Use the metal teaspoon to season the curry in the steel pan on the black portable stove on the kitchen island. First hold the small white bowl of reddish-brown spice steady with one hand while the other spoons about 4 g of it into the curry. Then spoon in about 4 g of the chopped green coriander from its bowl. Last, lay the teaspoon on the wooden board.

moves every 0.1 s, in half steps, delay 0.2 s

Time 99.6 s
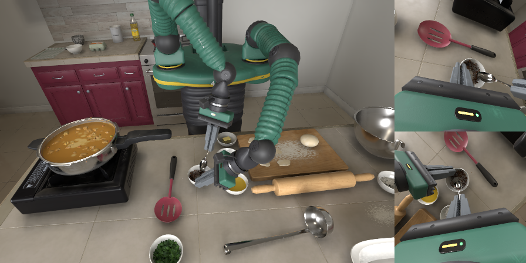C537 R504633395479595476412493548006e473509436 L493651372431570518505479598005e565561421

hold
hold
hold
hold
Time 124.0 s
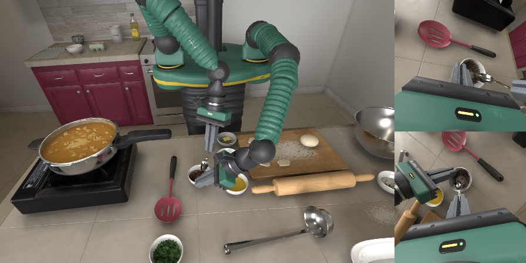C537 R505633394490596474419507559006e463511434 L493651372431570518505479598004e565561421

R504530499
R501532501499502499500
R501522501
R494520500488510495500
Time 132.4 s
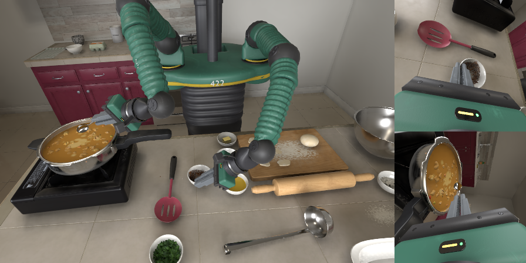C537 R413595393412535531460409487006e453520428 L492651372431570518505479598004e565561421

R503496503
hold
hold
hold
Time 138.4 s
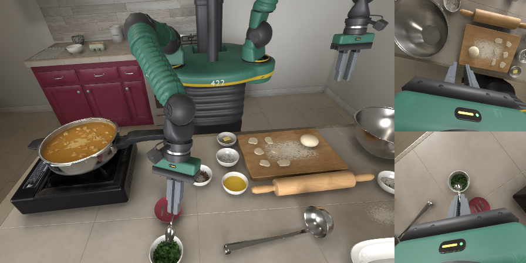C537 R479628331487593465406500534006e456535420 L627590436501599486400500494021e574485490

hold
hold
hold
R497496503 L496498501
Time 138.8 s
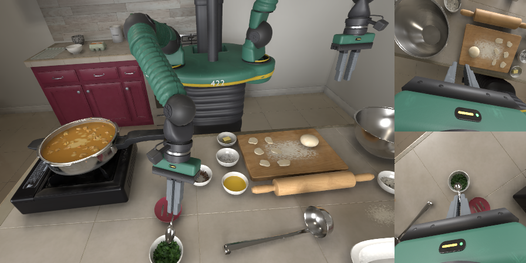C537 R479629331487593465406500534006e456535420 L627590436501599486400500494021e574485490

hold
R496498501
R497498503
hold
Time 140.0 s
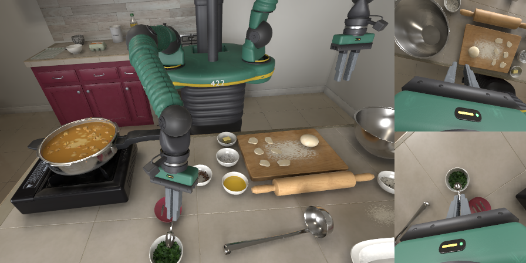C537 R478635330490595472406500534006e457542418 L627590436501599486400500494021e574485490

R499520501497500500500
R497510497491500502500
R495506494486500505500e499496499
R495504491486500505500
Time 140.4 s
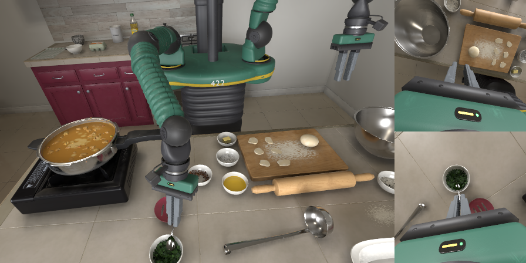C537 R478642330489595470406500534006e457546417 L627590436501599486400500494021e574485490

R493504490486500505500
R493504490486500505500
R496504490487500504500
R495500491491500502500
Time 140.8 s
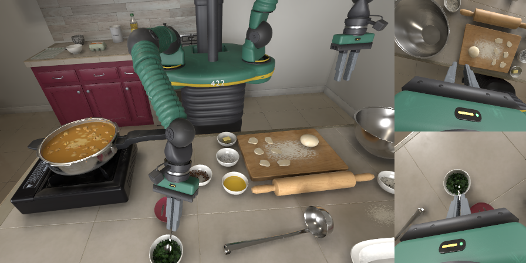C537 R477644327486591460406500534006e457545417 L627590436501599486400500494021e574485490

R493498490494500503500
R495498491494500503500
R497500494490500504500
R497500497484500506500
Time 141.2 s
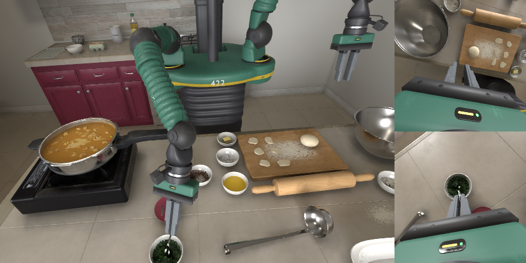C537 R476644324484588455406500534006e459544417 L627590436501599486400500494021e574485490

R497502500480500507500
R498506504474500510500
R498508507470500511500
R500508508470500511500e542502502
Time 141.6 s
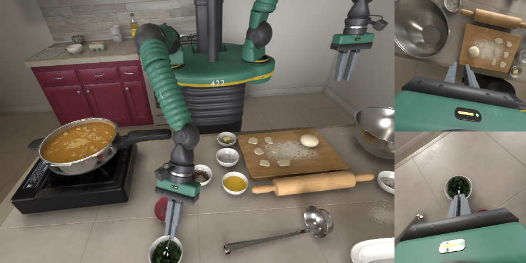C537 R475645323480580444406500534006e463542418 L627590436501599486400500494021e574485490

R501506510471500510500e528514499
R502504511470500508500e521522497
R504498510471500507500
R500492503474500507500
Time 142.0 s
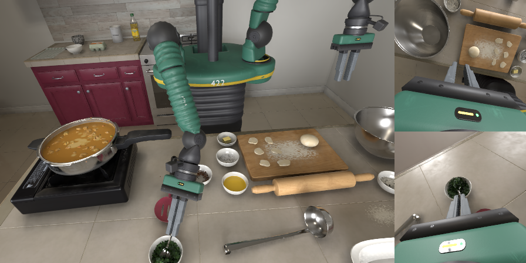C537 R476648325474565428406499533006e472541418 L627590436501599486400500494021e574485490

R496486496477502507500
R498486504480502507500
R502484511480500507500
R503482516478500509500
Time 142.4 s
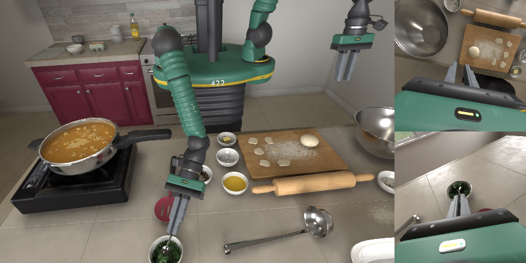C537 R476646325471549418406500534006e475546418 L627590436501599486400500494021e574485490

R503484516478500509500
R501486510484500506500
R497486503491500502500
R499492501496500501500
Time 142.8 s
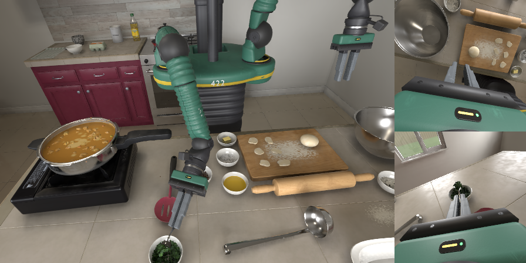C537 R477644328468534412406500534006e479549418 L627590436501599486400500494021e574485490

hold
hold
hold
hold
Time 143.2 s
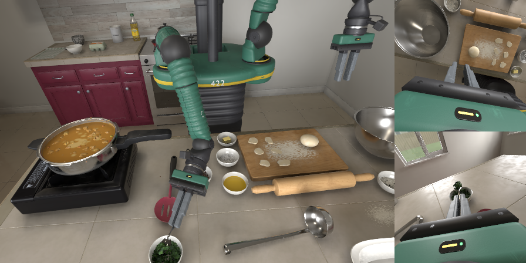C537 R477643328468531411406500534006e480550418 L627590436501599486400500494021e574485490

R496496501
hold
hold
hold
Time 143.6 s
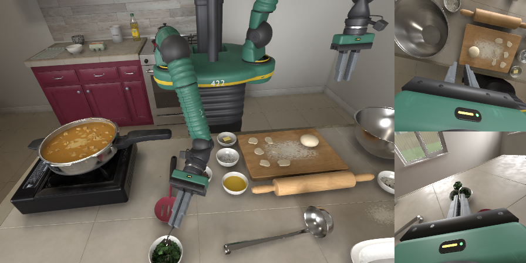C537 R477643328468531411406500534006e480550418 L627590436501599486400500494021e574485490

hold
R494488508500504500500
R488476516500506500500
R480460526500512500500
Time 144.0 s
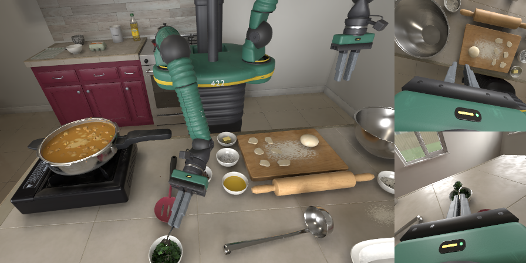C537 R477642328468531411406500534006e480550418 L627590436501599486400500494021e574485490

R471446534499518499500e491454508
R464432543500522500500
R459424550500524500500
R456420553500526500500
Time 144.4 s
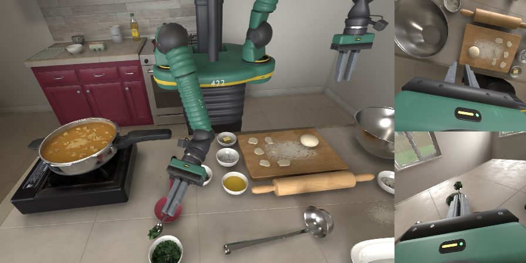C537 R472633334459532414410500543006e479543419 L627590436501599486400500494021e574485490

R455420552500528500500
R456420550500528500500
R454420550500528500500e484442530
R451428553500526500500
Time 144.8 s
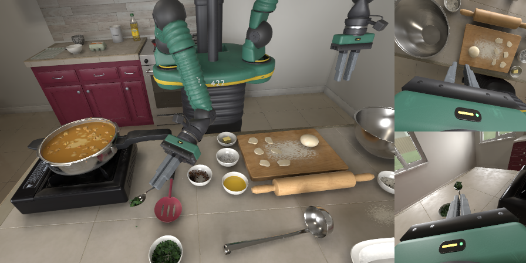C537 R464617345445532423419500559006e478527424 L627590436501599486400500494021e574485490

R448438555500526500500
R445454558500528500500
R440470562500528500500
R434486565501526501500
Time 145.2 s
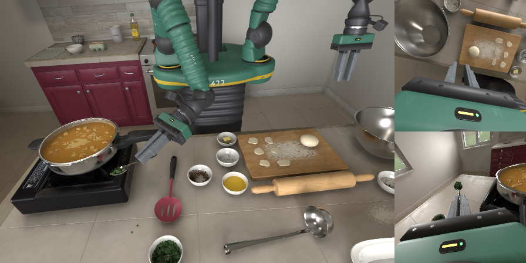C537 R454603356431533435431501573006e475515431 L627590436501599486400500494021e574485490

R431494567501526501500
R430498569500528500500e479492503
R428500570500528500500
R427500568500526500500
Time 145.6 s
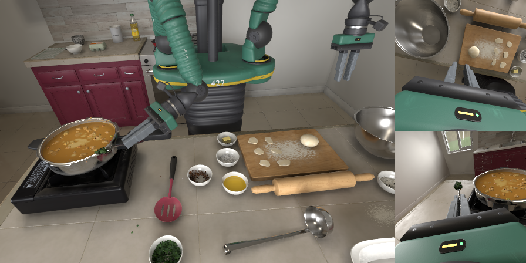C537 R441600370420533449446500584006e472510435 L627590436501599486400500494021e574485490

R429500567500526500500
R430498566503526500500
R435498562508524500500
R446496551520520498500
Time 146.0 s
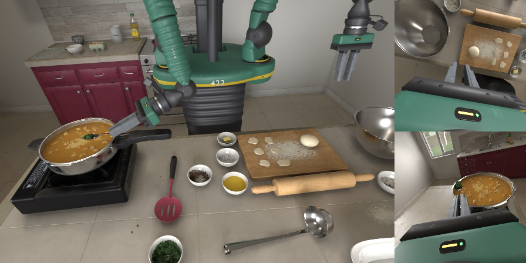C537 R425601384412533466463500593006e468508436 L627590436501599486400500494021e574485490

R460494539536514498500
R475492526553508496500
R487490512565502495500e477500502
R494490503574498495500e479510492
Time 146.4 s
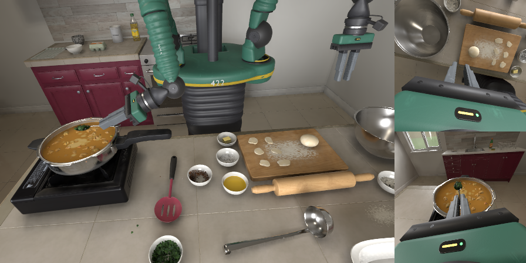C537 R415600394409538484475481595006e463505439 L627590436501599486400500494021e574485490

R496490498578494494500e484520482
R497488497578490494500e487522480
R497488500578486494500
R496488501577482493500
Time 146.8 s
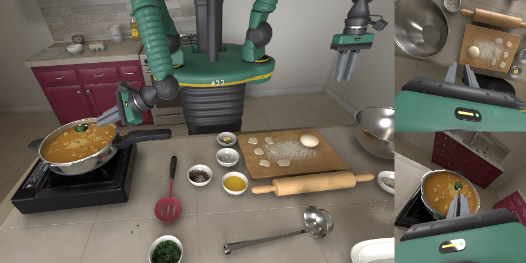C537 R414599394411545507472434570006e459507438 L627590436501599486400500494021e574485490

R496486501574480492500
R496486498567480494500
R496488498558482493500
R496492498543486497500
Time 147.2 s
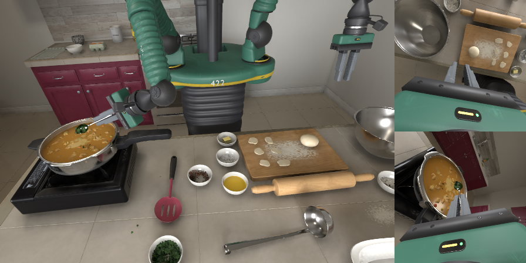C537 R413596394412542520462410520006e457511434 L627590436501599486400500494021e574485490

R497494500526492498500
R499496501513496499500
hold
hold
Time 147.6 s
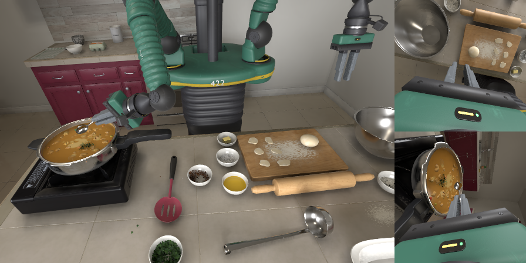C537 R413595393411539524458409491006e457515431 L627590436501599486400500494021e574485490

hold
hold
hold
hold
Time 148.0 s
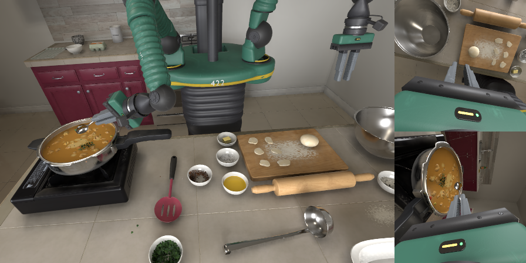C537 R413595393411538524458410490006e457515431 L627590436501599486400500494021e574485490

hold
hold
hold
hold
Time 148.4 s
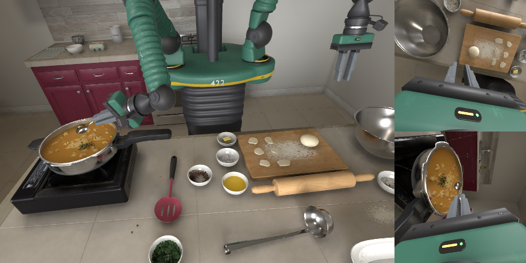C537 R413595393411538524458410491006e457515431 L627590436501599486400500494021e574485490

hold
hold
hold
hold
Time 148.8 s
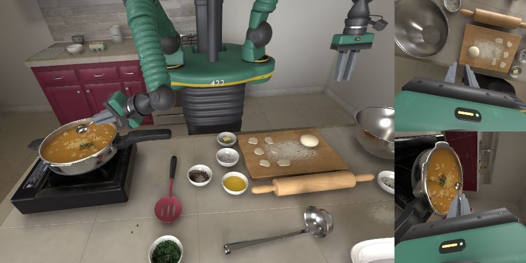C537 R413595393411538524458410491006e457515431 L627590436501599486400500494021e574485490

hold
hold
hold
hold
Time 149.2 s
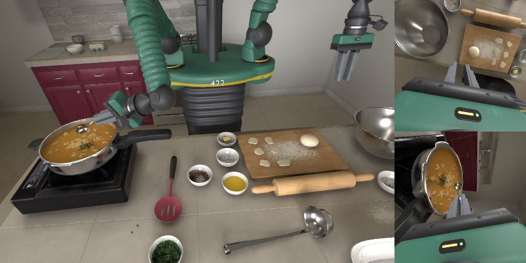C537 R413595393411538524458410491006e457515431 L627590436501599486400500494021e574485490

R513494491495498494500
R530490476486496488500
R550486457477496480500
R568484444470494476500e503480516
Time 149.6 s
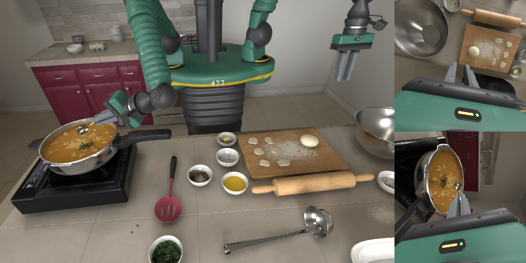C537 R415595391412542522456411493006e457514431 L627590436501599486400500494021e574485490

R577484436465494473500
R576492434463494471500
R574508436465492470500
R573522437462492470500
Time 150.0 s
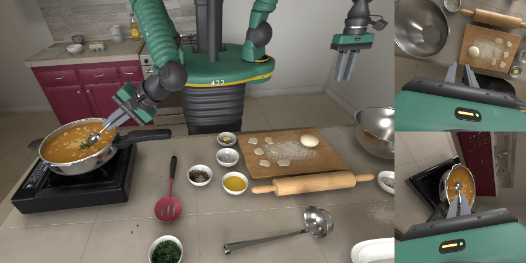C537 R430592378421560507440420510006e459510435 L627590436501599486400500494021e574485490

R573532437462492470500
R571540438463492468500
R571544438463492468500
R570544437462492470500
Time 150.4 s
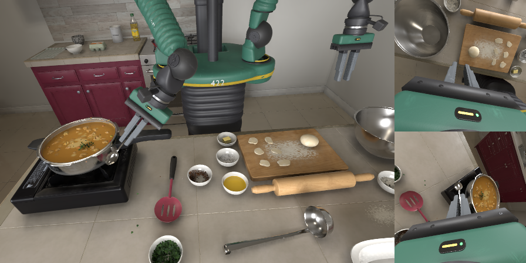C537 R446598364436575484424440526006e460508436 L627590436501599486400500494021e574485490

R571546436462492470500e499514487
R571550436463492468500e500520482
R571552436462492470500e508526479
R570552437465492470500
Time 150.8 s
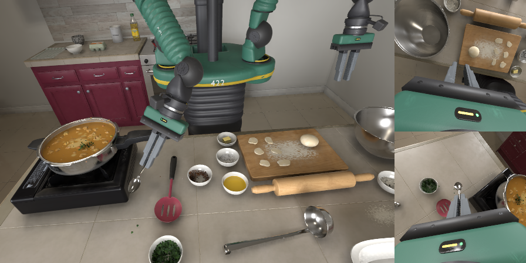C537 R462608350455580460412467535006e460510435 L627590436501599486400500494021e574485490

R562554444476492470500
R549558450490494474500
R526560463511498476500
R505558476529500479500
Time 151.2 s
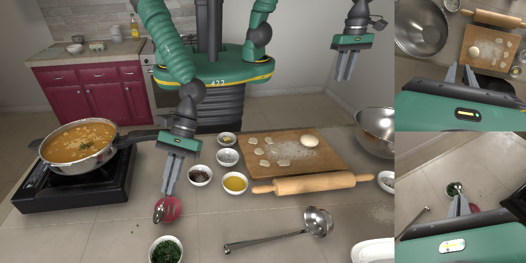C537 R476619336474577443406494535006e462517429 L627590436501599486400500494021e574485490

R494546484532498485500
R492532491525498489500
R494516500513500494500
hold
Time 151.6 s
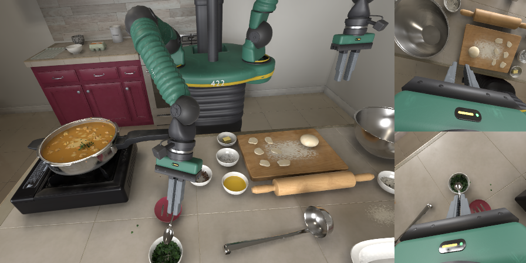C537 R478631330485590458406500534006e458531422 L627590436501599486400500494021e574485490

hold
hold
hold
hold
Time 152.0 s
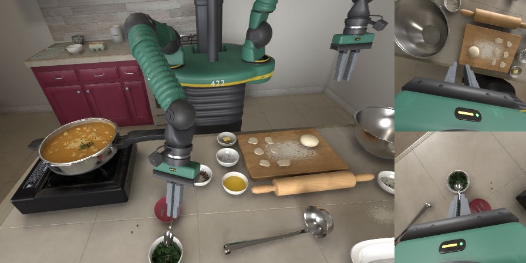C537 R478632330486591461406500534006e456535420 L627590436501599486400500494021e573485490

hold
R499498501
R499500499506500497500
R499504499513500496500
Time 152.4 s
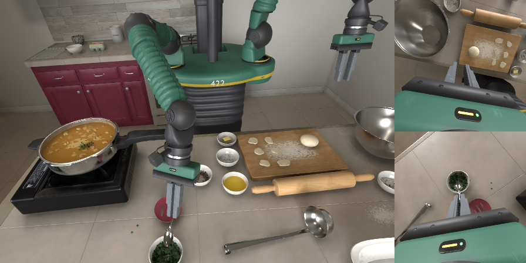C537 R478632330486591461406500534006e456535420 L627590436501599486400500494021e574485490

R497508497517500495500
R499512496514500495500
R499524499507500496500
R500534503
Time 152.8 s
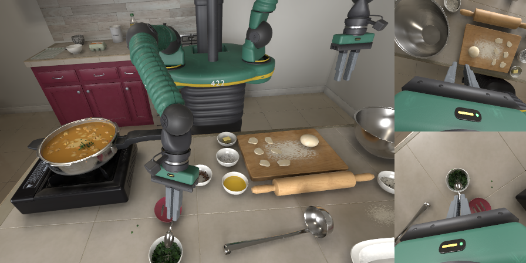C537 R478634330488594469406499534006e457541418 L627590436501599486400500494021e574485490

R498528504
R497518503
R494512500492504500500
R493508495483508496500
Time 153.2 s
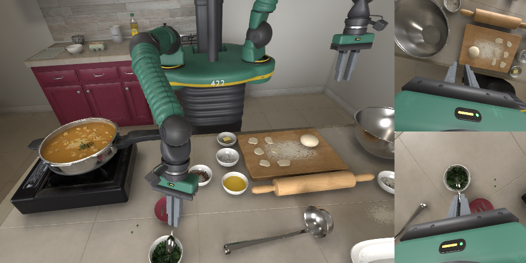C537 R478641329490596472406500534006e458547417 L627590436501599486400500494021e574485490

R490506495482508495500
R490504495483508493500
R488504492483510493500
R488504489485512492500
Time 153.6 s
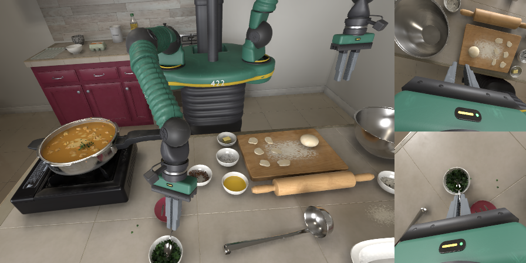C537 R477643328490592462408506538006e456544417 L627590436501599486400500494021e574485490

R489502491488510492500e493498501
R489500494490506495500e492502500
R489500497490502501500
R492502500487498506500
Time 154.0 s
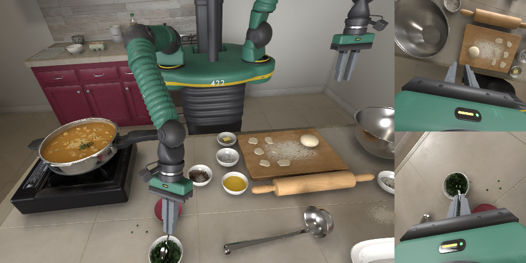C537 R474644325492588454411515544006e454542418 L627590436501599486400500494021e574485490

R494504503482494513500
R496506504481494520500
R497506506479494524500
R497506508476496524500
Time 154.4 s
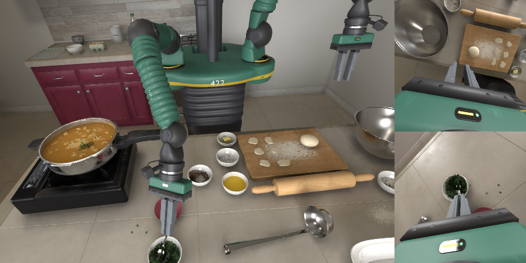C537 R473646325488582444409514540006e458539419 L627590436501599486400500494021e574485490

R501504510473496524500
R507502510472496523500
R507496507472498520500
R507492505471498516500
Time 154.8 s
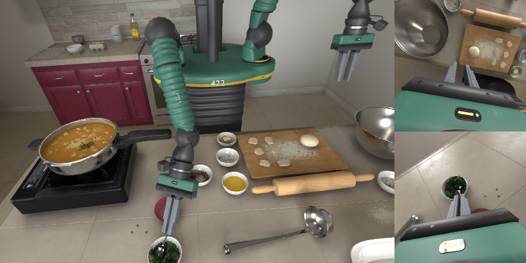C537 R473648326477568430406503535006e471538419 L627590436501599486400500494021e574485490

R507486505471500513500
R508482506473500511500
R507480507473500511500
R507484507474500510500
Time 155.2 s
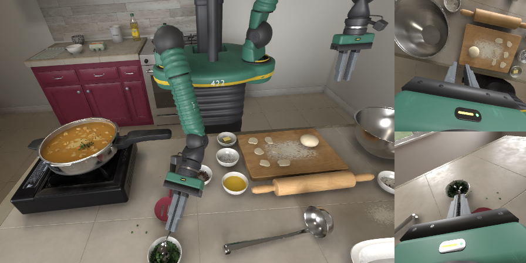C537 R475646327470549418406500534006e476544418 L627590436501599486400500494021e574485490

R504486504481500506500
R499486501491500502500
R499490501497500500500
hold
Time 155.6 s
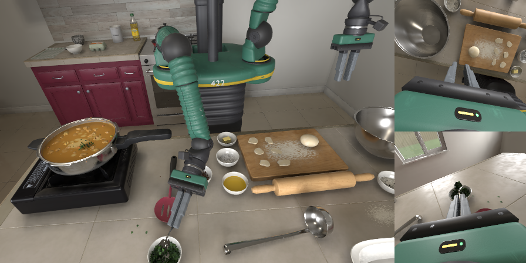C537 R477643328468534411406499533006e481549418 L627590436501599486400500494021e574485490

R497498503
hold
hold
hold
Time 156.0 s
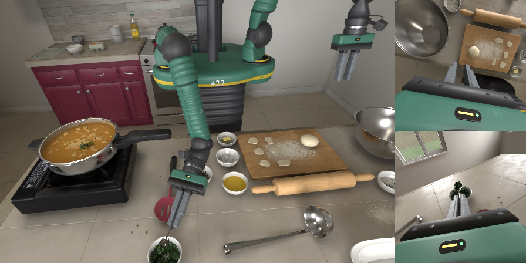C537 R476643328468533411406500534006e481549418 L627590436501599486400500494021e574485490

hold
R495486507500502500500e492492500
R491472511500506500500
R484454518500512500500
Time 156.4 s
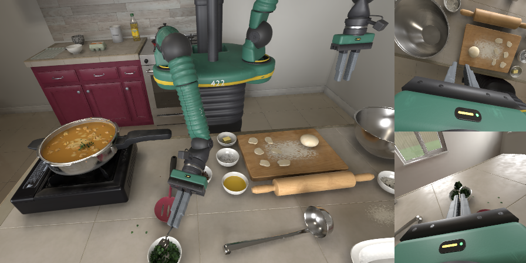C537 R476642328468533411406500534006e481549418 L627590436501599486400500494021e574485490

R477438526500516500500
R474422531500520500500
R470410535500522500500
R468406537500524500500e493428528
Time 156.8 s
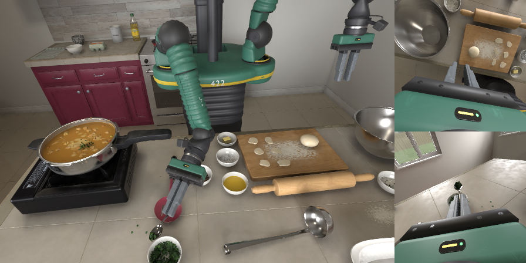C537 R473632332460533414409500542006e480541420 L627590436501599486400500494021e574485490

R467406538499526501500e491434529
R464410538499526501500e491440529
R460420539500524500500
R454438544500524500500
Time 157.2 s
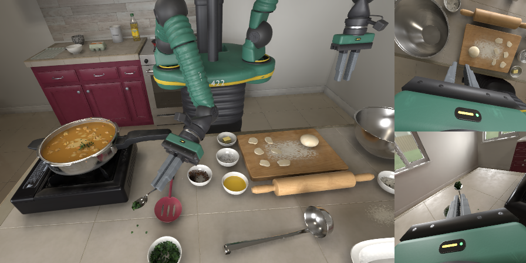C537 R467613340446533422418500557006e479525426 L627590436501599486400500494021e574485490

R446454551500524500500
R438472559500526500500
R432488564500526500500
R427496566499524501500
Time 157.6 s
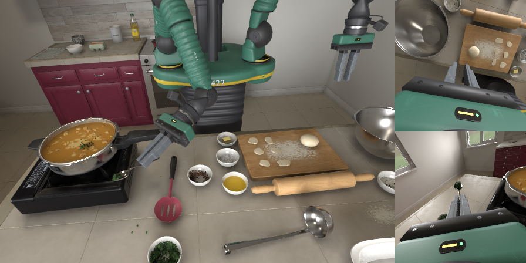C537 R457601350434533433428500570006e477514432 L627590436501599486400500494021e574484490

R427498566499524501500
R427500566500526500500
R427500566500526500500e477492504
R426498567500524500500
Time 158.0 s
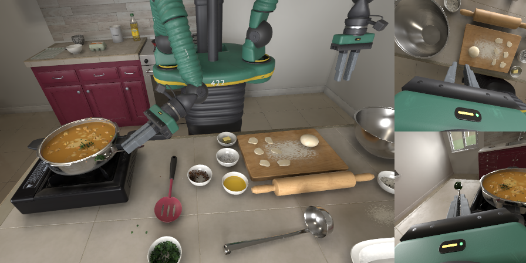C537 R442600364423533445442500581006e474511435 L627590436501599486400500494021e574484490

R426498564500524500500
R426498564500524500500
R426500564501524499500
R430500560504524499500
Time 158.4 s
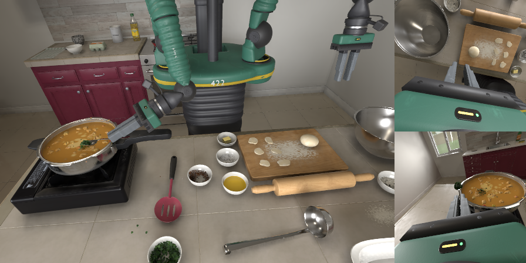C537 R427600377415533459457500590006e470508436 L627590436501599486400500494021e574485490

R435498556510522499500
R447494545523516501500
R461494535537512499500
R476492521555506496500e477494507
